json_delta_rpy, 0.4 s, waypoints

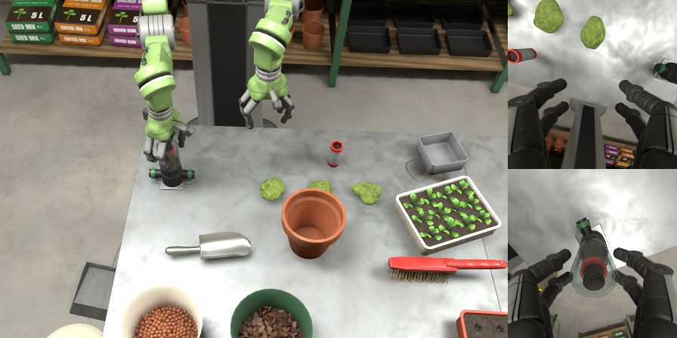R 596 -104 1011, 0 0 -100, 92 -40 0, 57, tips 18 -36 147, 18 36 147, -18 36 147, -18 -37 147. L 530 149 1090, 0 0 -100, 29 -96 0, 70, tips 18 44 147, 18 -43 147, -18 -43 147, -18 43 147. Base. Camera 1457 144 2110, -60 -1 -80, -5 100 2

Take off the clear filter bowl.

{"right": {"position": {"x": -0.5, "y": -0.5, "z": -0.5}, "rotation": {"roll": -0.1, "pitch": -0.2, "yaw": -20.8}, "grip": 0.23, "thumb": {"thumb_x": 0.0, "thumb_y": 13.4, "thumb_z": 0.1}, "index": {"index_x": 0.0, "index_y": -13.7, "index_z": 0.1}, "middle": {"middle_x": 0.0, "middle_y": -13.7, "middle_z": 0.1}, "ring": {"ring_x": 0.0, "ring_y": 13.5, "ring_z": 0.0}}, "left": {"position": {"x": 0.1, "y": 0.1, "z": 0.0}, "rotation": {"roll": 0.0, "pitch": 0.1, "yaw": 0.0}, "thumb": {"thumb_x": 0.0, "thumb_y": -0.2, "thumb_z": 0.0}, "index": {"index_x": 0.0, "index_y": -0.3, "index_z": 0.0}, "middle": {"middle_x": 0.0, "middle_y": -0.3, "middle_z": 0.0}, "ring": {"ring_x": 0.0, "ring_y": 0.4, "ring_z": 0.0}}, "base": {"forward": 0.1, "left": 0.0, "turn_left": 0.0}}
